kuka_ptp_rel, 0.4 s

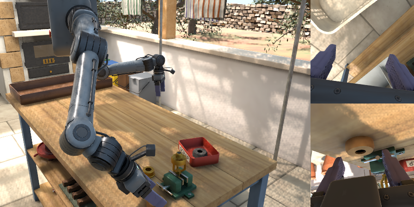R joints -11 87 -100 42 70 21 -51, 158 -814 841, 64 4 -77, -6 100 0, 73. L joints 14 -2 -5 88 18 -98 132, 525 210 778, 7 -6 -100, -58 -82 1, 94. Torso joints 419. Camera -48 -1444 1370, 29 89 -36, 95 -31 1

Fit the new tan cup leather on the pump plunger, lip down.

R: PTP_REL {A1 0.43, A2 -2.88, A3 0.95, A4 -3.97, A5 -0.96, A6 1.08, A7 0.84}
